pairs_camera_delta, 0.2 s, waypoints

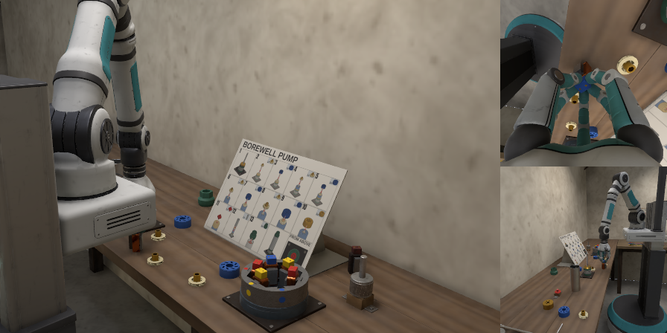R -311 165 1428, -3 96 28, 100 1 7, 16, tips 0 -17 146, 17 -5 146, 8 13 145, -9 13 145, -16 -5 146. Base. Camera 638, 2 -96 -28

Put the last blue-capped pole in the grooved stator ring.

position x=+0 y=-14 z=-4 grip=-15 thumb thumb_x=+0 thumb_y=+4 thumb_z=-2 index index_x=-8 index_y=+3 index_z=-5 middle middle_x=-2 middle_y=-5 middle_z=-3 ring ring_x=+2 ring_y=-5 ring_z=-3 little little_x=+8 little_y=+2 little_z=-4
